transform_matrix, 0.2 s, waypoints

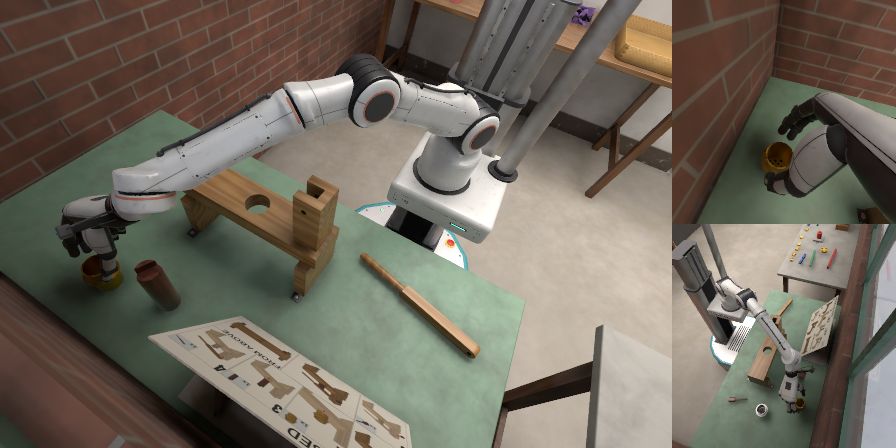R 765 -553 94, 40 -5 -92, -14 -99 0, 74, tips 22 18 177, 33 114 178, 9 114 178, -14 57 94, -31 55 85. Base. Camera 850 10 757, -56 -22 -80, -49 86 11
matrix: 0.907 -0.141 0.397 0.765 -0.131 -0.990 -0.054 -0.553 0.400 -0.003 -0.916 0.094; gripper: 0.074; thumb: 0.022 0.018 0.177; index: 0.033 0.114 0.178; middle: 0.009 0.114 0.178; ring: -0.014 0.057 0.094; little: -0.031 0.055 0.085
base: 0.000 0.000 0.000

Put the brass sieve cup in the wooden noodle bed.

matrix: 0.905 -0.144 0.401 0.764 -0.132 -0.990 -0.057 -0.554 0.405 -0.002 -0.914 0.073; gripper: 0.067; thumb: 0.022 0.022 0.177; index: 0.034 0.112 0.178; middle: 0.009 0.111 0.178; little: -0.030 0.056 0.085
